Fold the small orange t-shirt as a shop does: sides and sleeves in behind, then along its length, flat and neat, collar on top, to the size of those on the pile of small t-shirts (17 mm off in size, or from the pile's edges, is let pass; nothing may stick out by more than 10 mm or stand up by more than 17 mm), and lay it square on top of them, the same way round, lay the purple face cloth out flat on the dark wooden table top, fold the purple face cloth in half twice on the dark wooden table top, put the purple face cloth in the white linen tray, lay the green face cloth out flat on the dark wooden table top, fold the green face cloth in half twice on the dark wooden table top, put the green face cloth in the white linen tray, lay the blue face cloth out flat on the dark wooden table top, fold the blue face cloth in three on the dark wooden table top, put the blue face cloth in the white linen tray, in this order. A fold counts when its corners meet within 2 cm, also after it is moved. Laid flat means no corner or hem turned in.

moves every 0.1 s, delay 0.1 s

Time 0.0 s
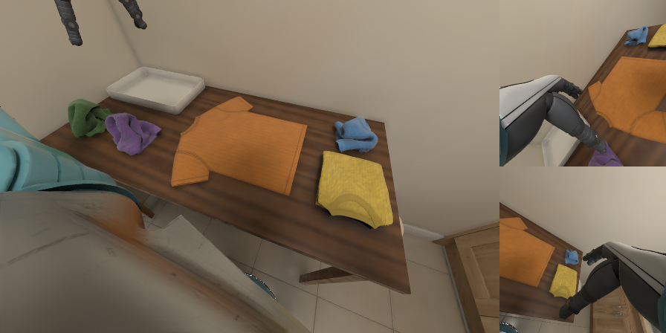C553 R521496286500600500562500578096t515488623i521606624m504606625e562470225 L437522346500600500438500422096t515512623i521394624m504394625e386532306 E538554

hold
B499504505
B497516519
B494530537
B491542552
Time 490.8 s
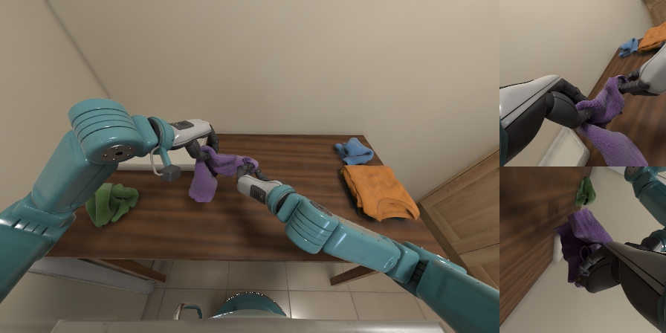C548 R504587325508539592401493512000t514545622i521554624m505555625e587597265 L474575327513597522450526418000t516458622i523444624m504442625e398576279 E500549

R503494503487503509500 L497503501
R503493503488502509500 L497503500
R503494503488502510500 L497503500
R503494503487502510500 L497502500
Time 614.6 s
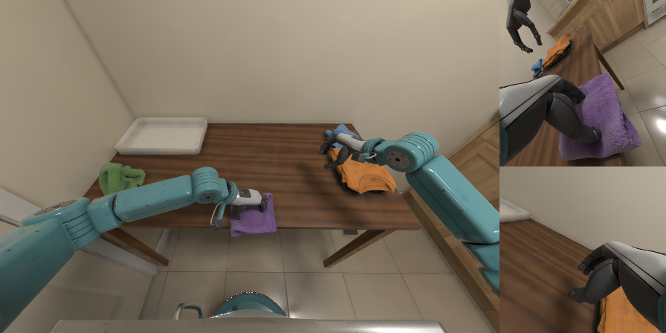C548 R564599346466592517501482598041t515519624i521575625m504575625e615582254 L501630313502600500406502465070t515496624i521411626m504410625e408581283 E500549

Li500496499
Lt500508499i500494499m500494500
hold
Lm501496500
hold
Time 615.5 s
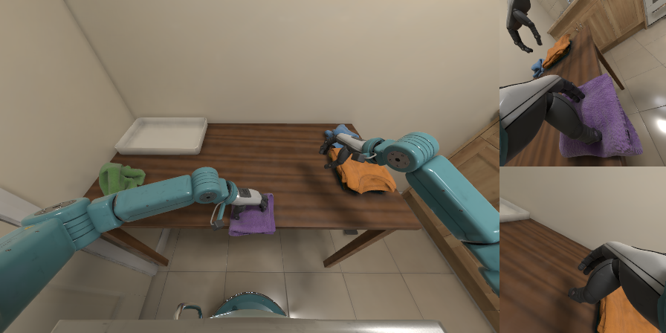C548 R564599346466592517501482598041t515519624i521575625m504575625e615582253 L501630313502600500406502465071t515495625i521410626m504408625e408581283 E500549

Lt500490500m500505500
Lt500495499i500505499m500506500
Lt500498499i500505499m500506500
Li500504500m500505500
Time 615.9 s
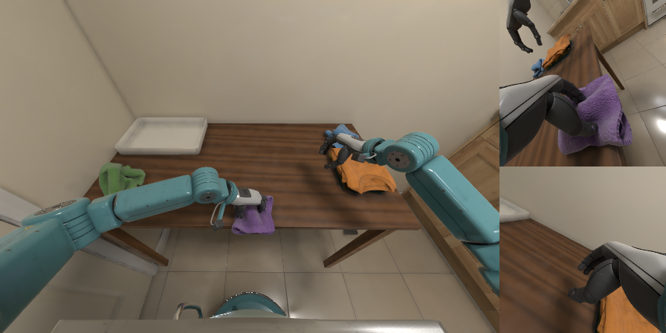C548 R564599346466592517501482598041t515519624i521575625m504575625e615582253 L501630313502600500406502465051t515483625i521419625m504415625e408581283 E500549

Lt500499500m500504500
hold
Lm500503500
Lt500499500
Lt500499500
Lt500499500
Lt500500499
Lt500501500
hold
L500497500
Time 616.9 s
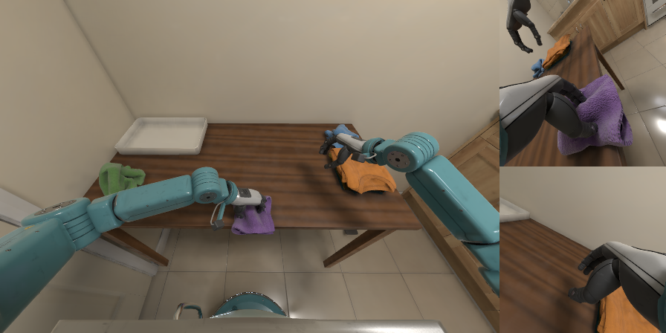C548 R564599346466592517501482598041t515519624i521575625m504575625e615582253 L501630313502600500406502465048t515484624i521422625m504420625e408581283 E500549

L499492500
L497484499500498500500
L493476499501494499500
L488473498502490498500t500502500i500497500m500498500
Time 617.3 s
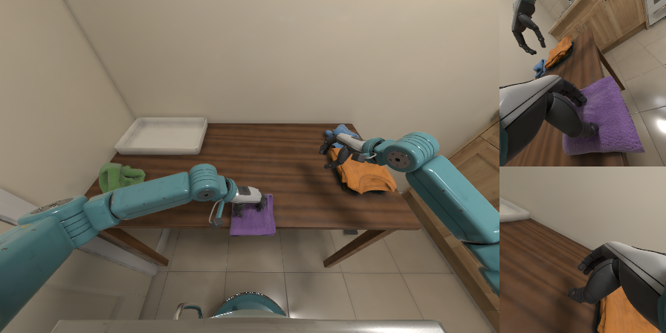C548 R564599346466592517501482598041t515519624i521575625m504575625e615582253 L499624313502600501408502462048t515485624i521422625m504421625e407579283 E500549

L484474497503488497500t500508500i500492500m500493500
L480476497503487496500t500513500i500487500m500487500
L478478497503486496500t500511500
L476481497503486495500i500494500
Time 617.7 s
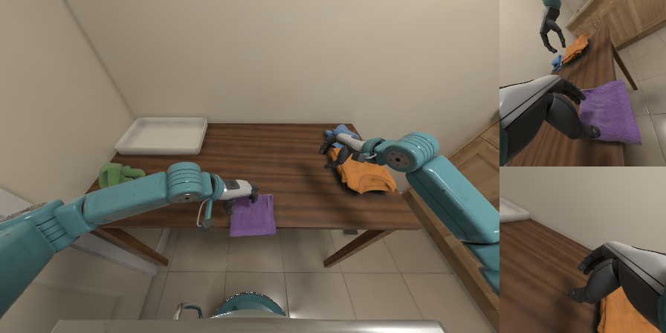C548 R564598346466592517501482598041t515519624i521575625m504575625e615582253 L492613312507600506417509446071t515496624i521410626m504410625e398578279 E500549

L475482497503486495500
L477486497503488496500
L481490498502491497500
L487495499501494499500
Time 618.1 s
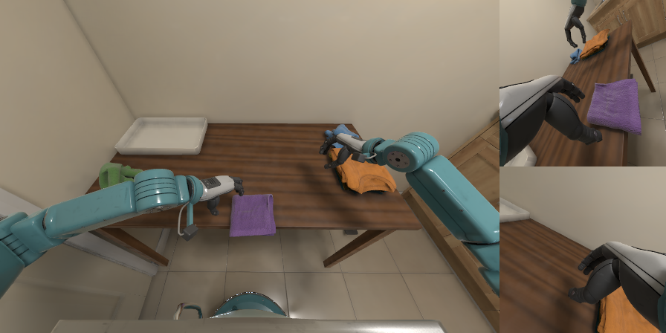C548 R564599346466592517501482598041t515519624i521575625m504575625e615582253 L483607311512599511428516433075t515498624i521408626m504408625e389576271 E500549

L494498500
L499499500500499500500
hold
hold
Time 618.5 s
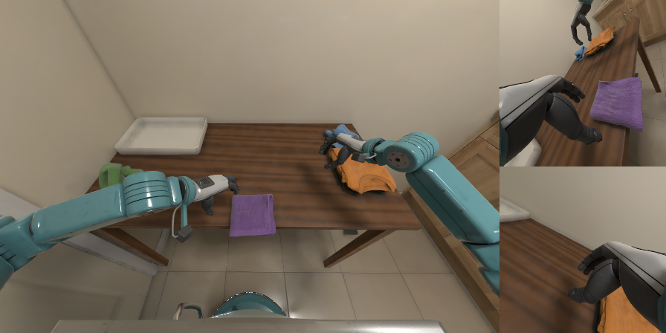C548 R564599346466592517501482598041t515519624i521575625m504575625e615582253 L481606311512599512430517431075t515498624i521408626m504408625e388576270 E500549

L500501500 B499499500
B493495500
B481486499
B468477499
R502499497500500500500 B460471499
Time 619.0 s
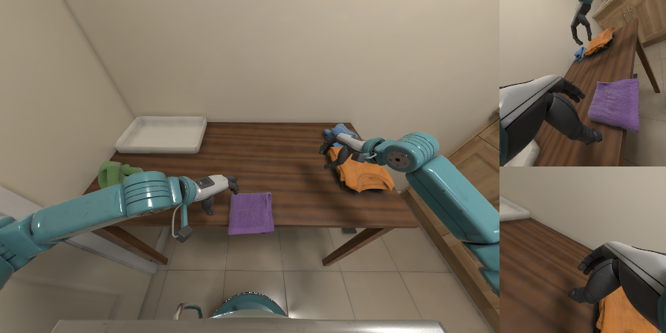C548 R564599345466593516501483599041t515519624i521575625m504575625e617582250 L481607311512599511430517431075t515498624i521408626m504408625e391576267 E500549

B458470499
B462473499
B471479499
B484489499
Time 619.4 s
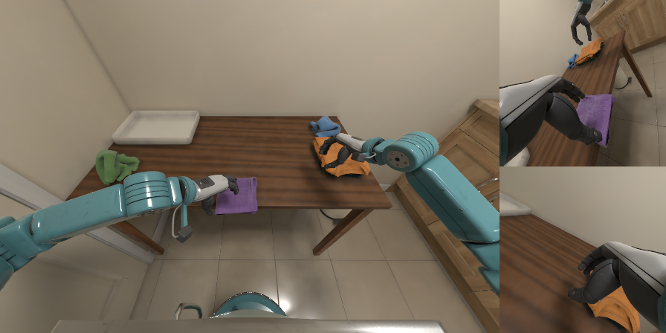C548 R564599346466593517501483598041t515519624i521575625m504575625e615582254 L481607311512599512430517431075t515498624i521408626m504408625e388576270 E500549

hold
hold
hold
hold
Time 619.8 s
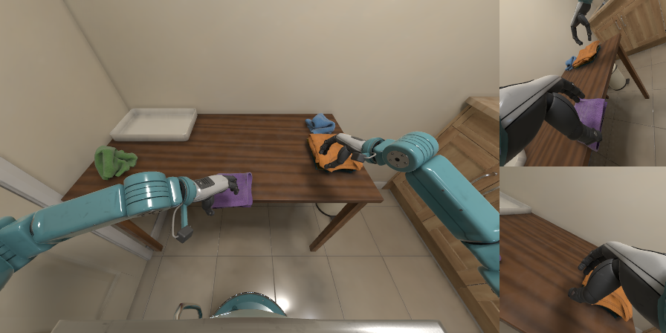C548 R564599346466593516501483599041t515519624i521575625m504575625e615582253 L481607311512599512430517431075t515498624i521408626m504408625e389576270 E500549

hold
hold
hold
hold
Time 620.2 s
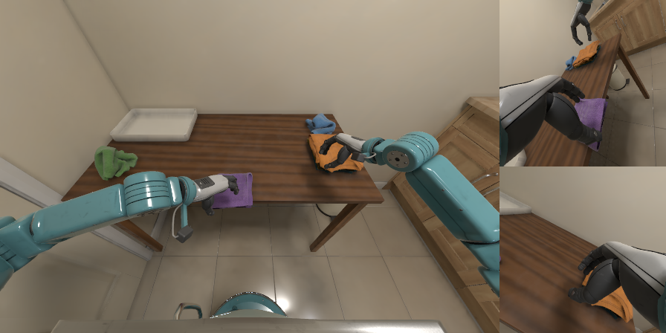C548 R564599346466593516501483599041t515519624i521575625m504575625e615582254 L481607311512599512430517431075t515498624i521408626m504408625e389576270 E500549

L500500500502498498500t500503500i500497500m500497500
L500501500503496496500t500509500i500491500m500492500
L499502499505493495500t500509500i500491500m500492500
L500503500507491493500
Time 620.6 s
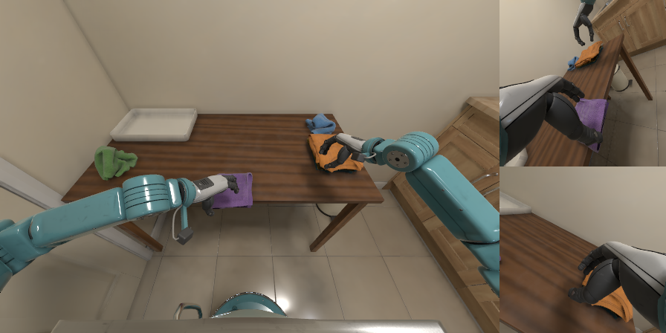C548 R564599346466593516501483599041t515519624i521575625m504575625e615582254 L481607312515598515433521428087t515504624i521401626m504403625e388578267 E500549

L500504500508490492500
L500505501508490492500m500499500
L501506501508490492500
L502508502508490492500
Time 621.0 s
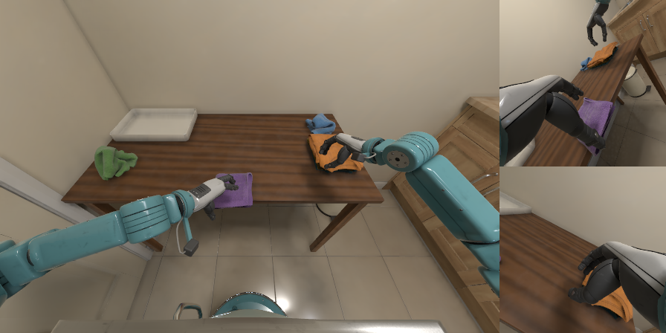C548 R564599346466593516501483599041t515519624i521575625m504575625e615582254 L481608312523593528447536423094t515508624i521399626m504399625e388585258 E500549

L502510503508490491500
L503510504508490491500
L503511504508490492500
L503512504508490492500
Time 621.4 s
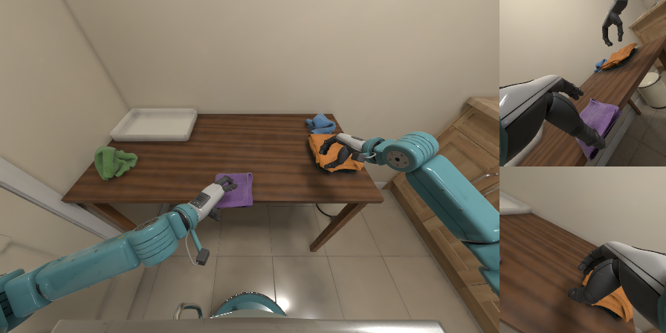C548 R564599346466593516501483599041t515519624i521575625m504575625e615582254 L482612314528587540462549421094t515508624i521399626m504399625e391591250 E500549

L504514505508490492500
L504514506508489492500e521519476
L504514506508489492500e523518476
L505515506508490492500
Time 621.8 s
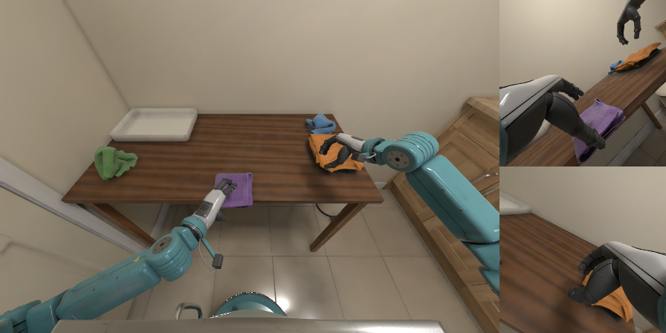C548 R564599346466593516501483599041t515519624i521575625m504575625e615582254 L484617317531577555483562423094t515508624i521399626m504399625e400602237 E500549

L505516506508490493500
L506518507509491493500
L509526509511494496500
L512534512512498499500e526510501
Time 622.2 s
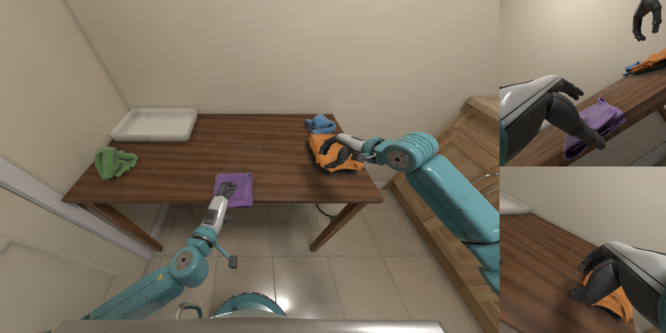C548 R564599346466593516501483599041t515519624i521575625m504575625e615582254 L486623319531568566498570429094t515508624i521399626m504399625e409607230 E500549

L513531516512500500500
L511521521510501500500
L506510522506501500500
L502503520
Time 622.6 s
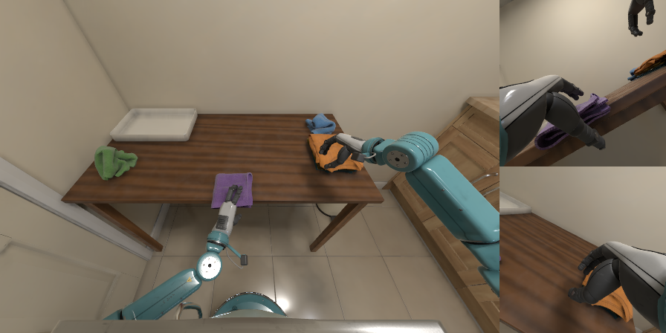C548 R564599346466593516501483599041t515519624i521575625m504575625e615582254 L492635327531555578500582442094t515508624i521399626m504399625e420610236 E500549

L501500512
L500500505
hold
hold
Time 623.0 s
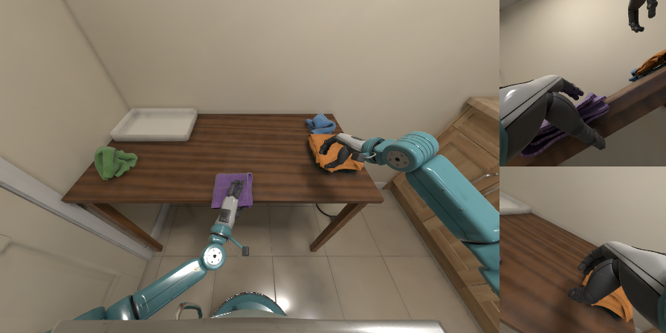C548 R564599346466593516501483599041t515519624i521575625m504575625e615582254 L492636332531554578500582443094t515508624i521399626m504399625e421610238 E500549

hold
L500498500t500497500i500502500m500503500
L500497500t500495500m500505500
L499496499t500495500i500503499m500505500
L499495498t500496500i500503499m500505500
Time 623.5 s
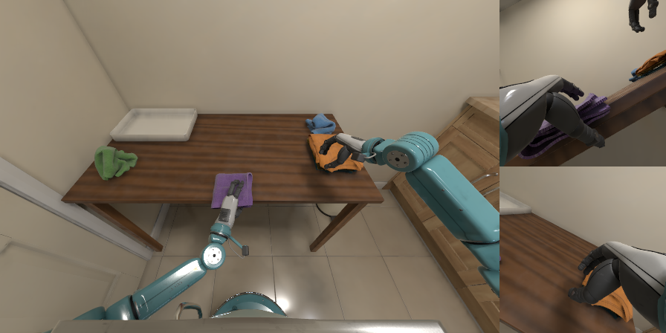C548 R564599346466593516501483599041t515519624i521575625m504575625e615582254 L492635332531555578500582443087t515504625i521401626m504403625e421610238 E500549

L500494498500499500500t500495500i500504500m500505500
L500495498i500506500m500505500
L500496498t500496500i500506500m500505500
L500496497t500496500i500507500m500505500
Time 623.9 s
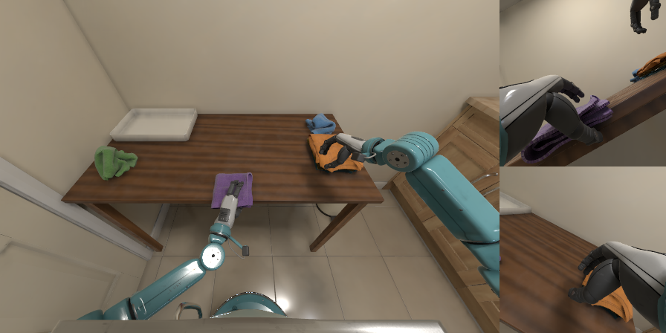C548 R564599346466593516501483599041t515519624i521575625m504575625e615582254 L492633331530555578500582443075t515498625i521407625m504409625e420610237 E500549

L500497497t500496500i500505500m500505500
L500498497t500494500i500505500m500505500
L500498498t500496500i500505500m500505500
L500499498t500494500i500505500m500505500
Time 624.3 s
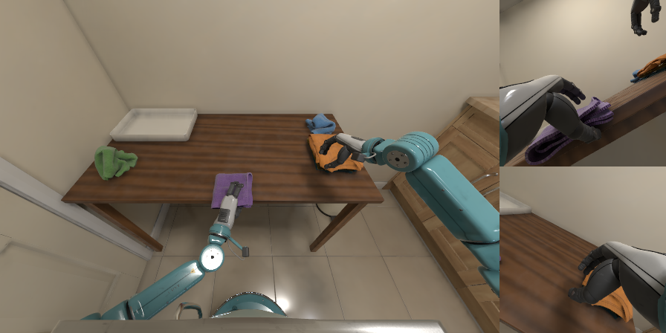C548 R564599346466593516501483599041t515519624i521575625m504575625e615582254 L492632330531555578500582443065t515494625i521413625m505414625e420610236 E500549

L500500498t500491500i500505500m500505500
L500501497t500494500i500507500m500505500
L500501497t500491500i500505500m500505500
L500502498t500495500i500507500m500507500
